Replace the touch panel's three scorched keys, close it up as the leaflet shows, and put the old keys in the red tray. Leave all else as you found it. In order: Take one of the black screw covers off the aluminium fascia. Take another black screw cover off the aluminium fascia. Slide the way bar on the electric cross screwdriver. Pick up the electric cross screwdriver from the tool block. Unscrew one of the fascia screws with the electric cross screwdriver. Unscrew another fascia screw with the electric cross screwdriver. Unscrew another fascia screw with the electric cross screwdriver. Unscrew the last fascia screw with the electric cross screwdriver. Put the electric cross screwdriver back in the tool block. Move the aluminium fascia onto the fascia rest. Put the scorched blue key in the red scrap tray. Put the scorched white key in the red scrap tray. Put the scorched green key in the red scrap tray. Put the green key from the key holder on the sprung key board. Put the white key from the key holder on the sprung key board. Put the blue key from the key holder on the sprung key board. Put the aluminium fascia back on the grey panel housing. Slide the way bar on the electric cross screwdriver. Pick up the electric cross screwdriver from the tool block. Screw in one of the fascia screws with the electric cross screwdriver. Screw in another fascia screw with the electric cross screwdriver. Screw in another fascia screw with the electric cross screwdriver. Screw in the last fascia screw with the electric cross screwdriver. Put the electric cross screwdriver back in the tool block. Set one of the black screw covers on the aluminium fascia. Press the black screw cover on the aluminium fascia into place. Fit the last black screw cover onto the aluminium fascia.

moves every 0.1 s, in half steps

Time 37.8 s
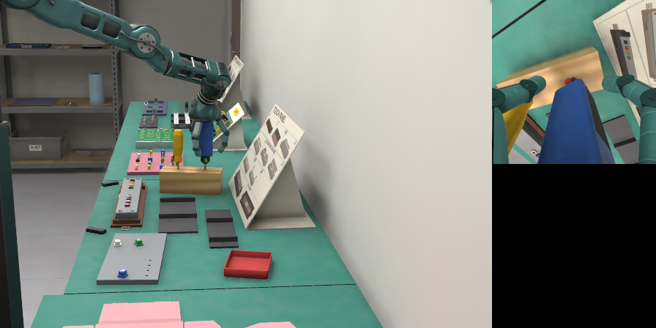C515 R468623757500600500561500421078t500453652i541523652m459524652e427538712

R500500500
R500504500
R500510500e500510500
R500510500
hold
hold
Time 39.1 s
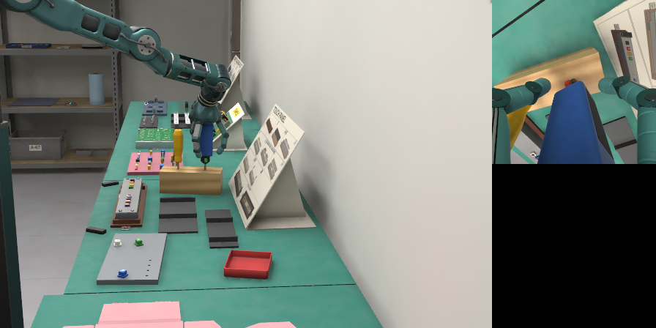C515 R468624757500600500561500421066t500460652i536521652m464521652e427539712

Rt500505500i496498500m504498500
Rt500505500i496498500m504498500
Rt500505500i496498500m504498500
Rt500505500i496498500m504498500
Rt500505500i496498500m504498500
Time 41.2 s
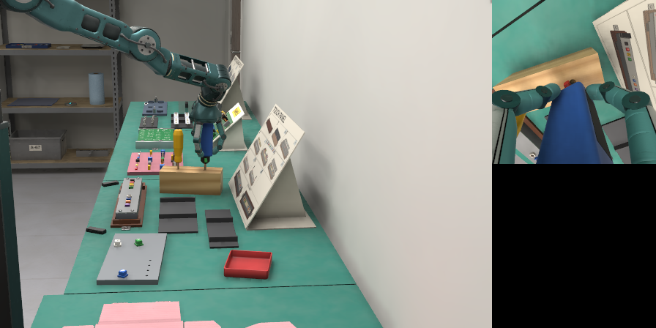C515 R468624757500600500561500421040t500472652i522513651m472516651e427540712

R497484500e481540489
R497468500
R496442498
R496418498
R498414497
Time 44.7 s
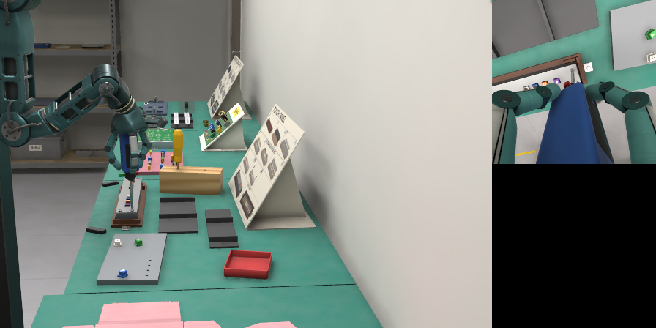C515 R423616680501600500436501423040t500472651i521512651m472516651e354590673

hold
hold
hold
hold
R500516500
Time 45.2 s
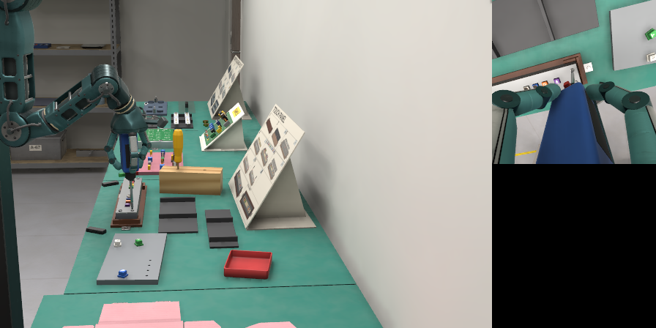C515 R423616680501600500436501423040t500472651i521512651m472516651e354590673

hold
R500516500
hold
hold
hold
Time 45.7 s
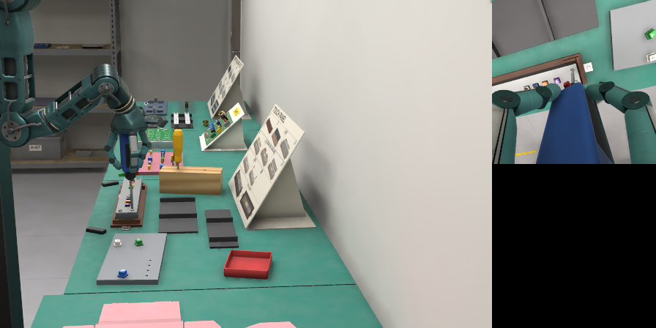C515 R423616680501600500436501423040t500472651i521512651m472516651e355590673

hold
hold
hold
hold
hold
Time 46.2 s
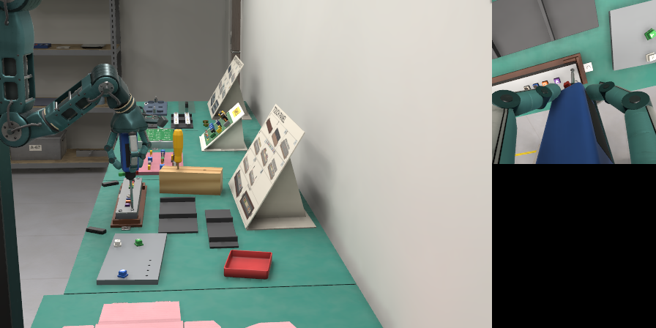C515 R423616680501600500436501423040t500472651i521512651m472516651e355590673

hold
hold
hold
hold
hold
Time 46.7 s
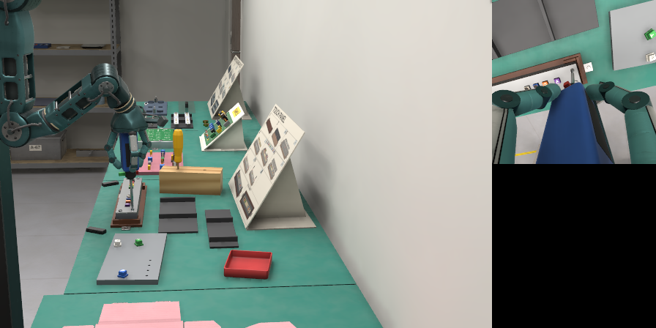C515 R424615680501600500436501423040t500472651i521512651m472516651e355590673

hold
hold
hold
hold
hold
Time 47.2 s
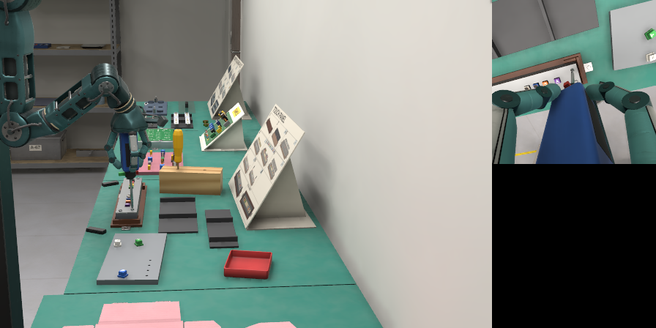C515 R423615680501600500436501423040t500472651i521512651m472516651e355590673

hold
hold
hold
hold
hold
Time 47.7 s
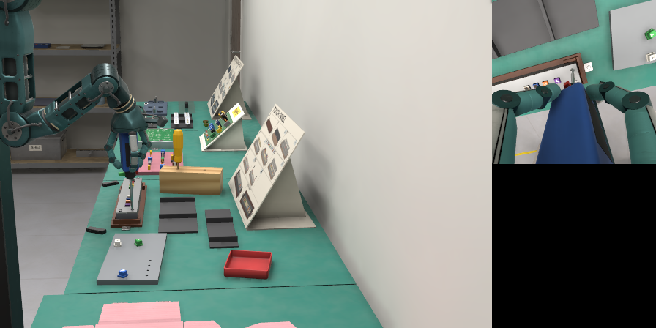C515 R423615680501600500436501423040t500472651i521512651m472516651e355590673

hold
hold
hold
hold
hold
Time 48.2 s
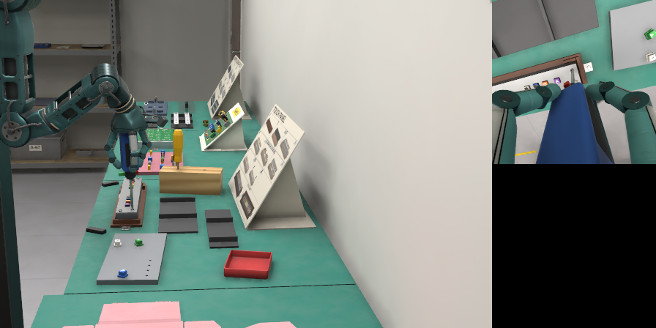C515 R423615680501600500436501423040t500472651i521512651m472516651e355590673

hold
hold
hold
hold
R500506500
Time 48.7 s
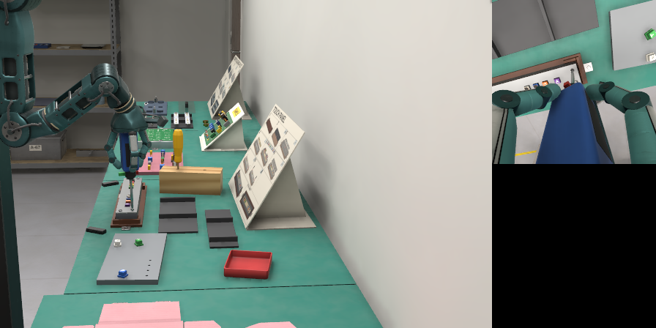C515 R423615680501600500436501423040t500472651i521512651m472516651e355590673

R497492500
R490486497498494501500
R479482496500486500500
R466490496500478500500
R459502497500474500500
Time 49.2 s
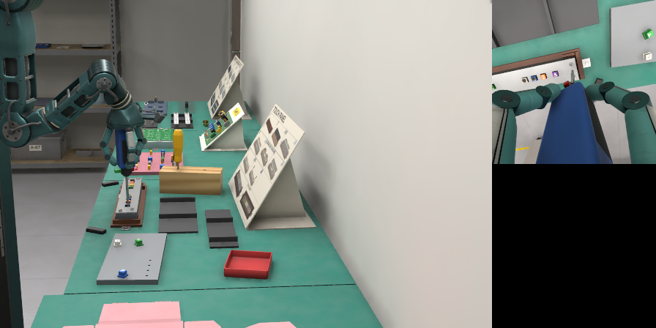C515 R420613680500600500443500418040t500472651i521512651m472516651e354590673

R470510498500482500500
R487512500500492500500
R500514500
R502514499
R500512500
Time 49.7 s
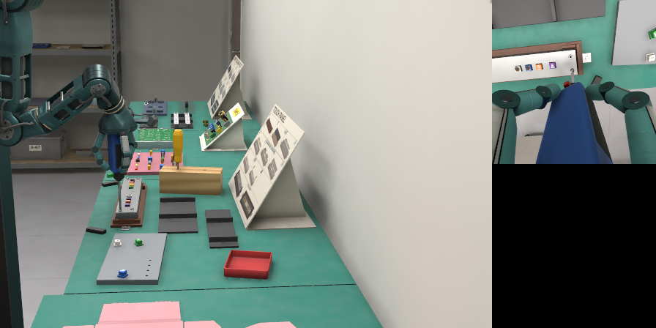C515 R416616680500600500450500413040t500472651i521512651m472516651e350589674

R499514498
hold
R500514500
hold
hold
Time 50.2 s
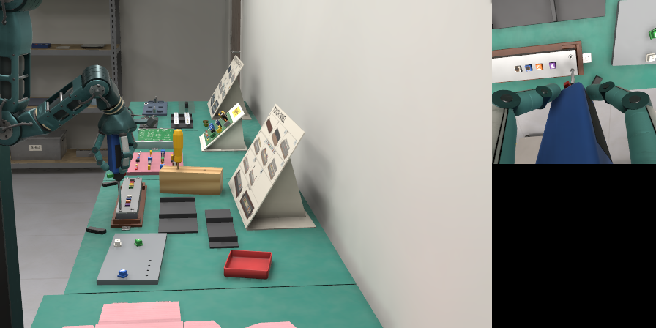C515 R416616680500600500450500413040t500472651i521512651m472516651e350589674

hold
hold
hold
hold
hold
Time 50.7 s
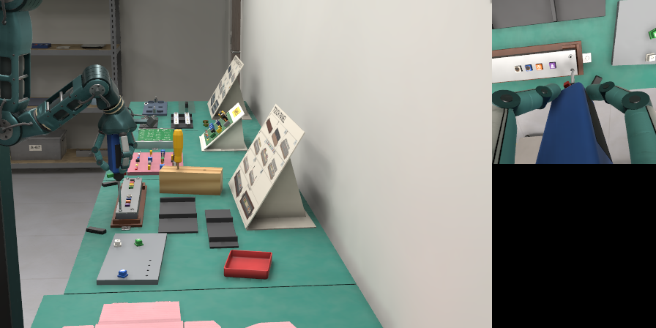C515 R416616680500600500450500413040t500472651i521512651m472516651e350589674

hold
hold
hold
hold
hold
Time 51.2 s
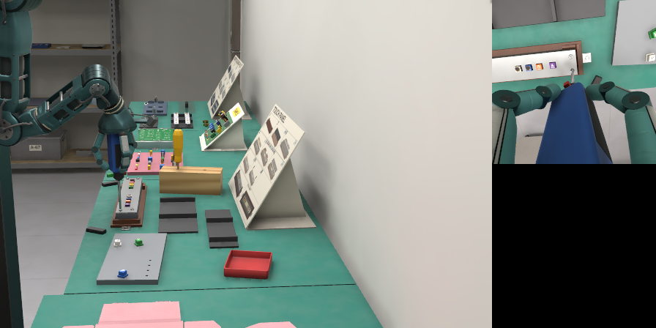C515 R416616680500600500450500413040t500472651i521512651m472516651e350589674

hold
hold
hold
hold
hold
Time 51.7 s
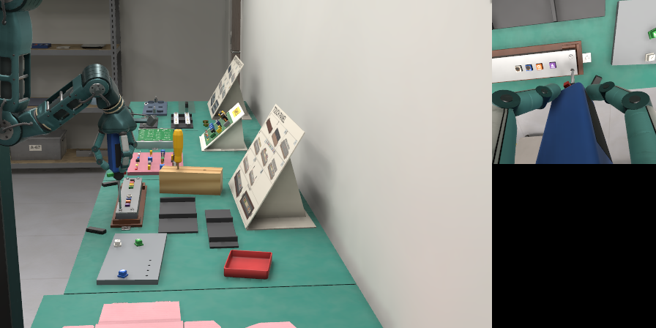C515 R416616680500600500450500413040t500472651i521512651m472516651e350589674

hold
hold
hold
hold
hold
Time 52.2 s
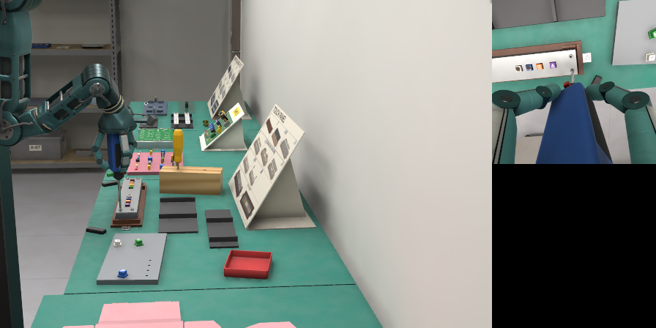C515 R416616680500600500450500413040t500472651i521512651m472516651e350589674

hold
hold
hold
hold
hold
